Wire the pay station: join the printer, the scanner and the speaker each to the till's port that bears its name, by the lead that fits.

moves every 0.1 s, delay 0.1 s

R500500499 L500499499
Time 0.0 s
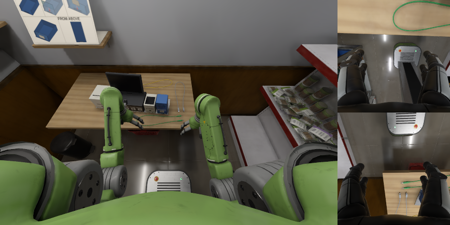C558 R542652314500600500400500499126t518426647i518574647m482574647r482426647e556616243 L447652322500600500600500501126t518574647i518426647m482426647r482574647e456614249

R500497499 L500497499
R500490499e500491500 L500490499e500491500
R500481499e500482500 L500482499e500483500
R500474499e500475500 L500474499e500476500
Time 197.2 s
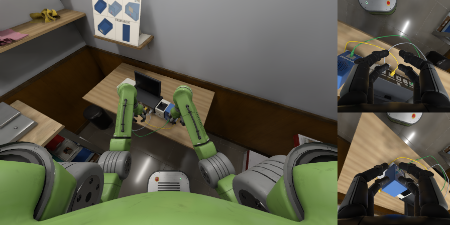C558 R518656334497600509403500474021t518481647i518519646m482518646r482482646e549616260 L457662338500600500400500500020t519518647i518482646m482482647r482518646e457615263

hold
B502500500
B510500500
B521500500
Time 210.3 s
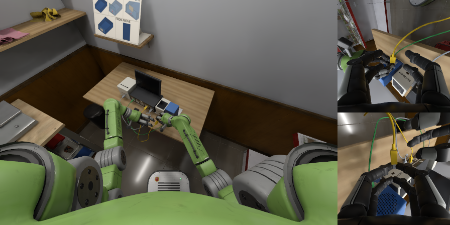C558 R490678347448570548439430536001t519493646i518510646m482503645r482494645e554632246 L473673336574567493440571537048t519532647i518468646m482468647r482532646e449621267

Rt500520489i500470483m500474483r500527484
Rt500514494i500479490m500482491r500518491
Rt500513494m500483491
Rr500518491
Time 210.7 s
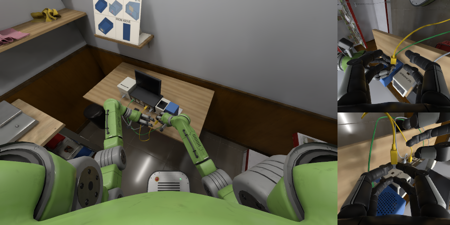C558 R490678348447570548439430536002t519492647i518510646m482503646r482493646e554632247 L473673336574567493439571536048t519532647i518468646m482468647r482532646e449621268

R500499500t500515493 L501500499
L501500499
hold
hold
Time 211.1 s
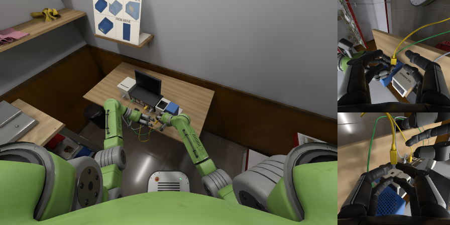C558 R490678348447570548439430536002t518492647i518510646m482504646r482493646e554632247 L473673336574567493439571536048t519532647i518468646m482468647r482532646e449621268

hold
hold
hold
hold
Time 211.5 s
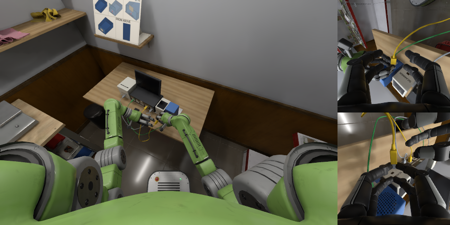C558 R490678348447570548439430536002t518492647i518510646m482504646r482493646e554632247 L473673336574567493439571536048t519532647i518468646m482468647r482532646e449621268

L506505498503502500500t500494500i500505500m500506500r500495500
L512511498505503500500t500488500i500511500m500511500r500489500
L515513497504502500500t500487500i500512500m500512500r500488500
L513511498502501500500t500487500i500512500m500512500r500488500
L511509498t500494500i500510500m500505500r500490500
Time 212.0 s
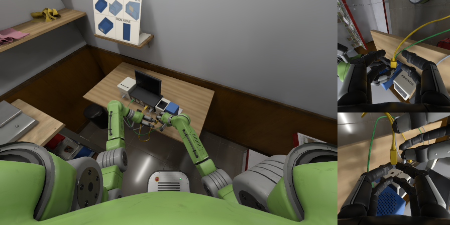C558 R490678348447570548439430536002t518492647i518510646m482504646r482493646e554632247 L478678336574567493441569541024t519519647i518479646m482479647r482521647e451624266

L508507499501500500500t500495500i500505500m500505500r500495500
L504503499i500501500m500502500r500499500
Lt500492497i500507497m500510497r500492497
Lt500488495i500516493m500518493r500483493
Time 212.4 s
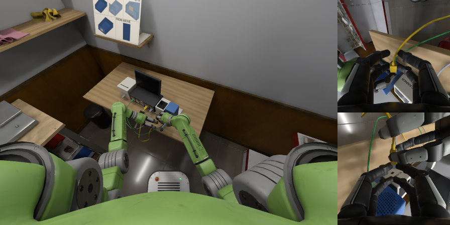C558 R490678348447570548439430536002t518492647i518510646m482504646r482493646e554632247 L480680336574567494441569542014t519514647i518484646m482483647r482516647e451625265

Lt500501500i500501500m500502500r500498500
hold
Li500493504
hold
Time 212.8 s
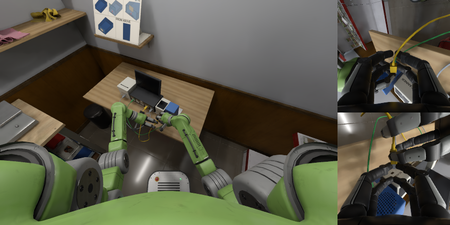C558 R490678348447570548439430536002t518492647i518510646m482504646r482493646e554632247 L480680336574567494441569542008t519512646i518488645m482485647r482515647e451625265

L501500499m500502500r500498500
hold
Lm500503500r500497500
Lm500503499
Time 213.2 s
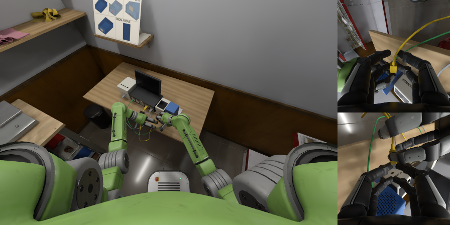C558 R490678348448570548439430536002t518492647i518510646m482504646r482493646e554632247 L480680336574567494441569542012t519514646i518486647m482485647r482515647e451625265

hold
L501499498r500497499
Lm500503499
Lr500496499
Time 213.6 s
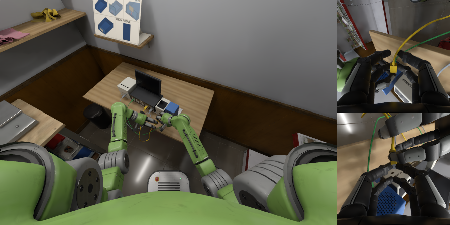C558 R490678348447570548439430536002t518492647i518510646m482504646r482493646e554632247 L480680336574567494441569542012t519514646i518486647m482485647r482515647e451625265

L500499499r500496498
Rt500516492i501478489m500480489r500520490 Lm500504498
Rt500515492i501479490m500482490r500518490
Ri501480490 Lr500496498
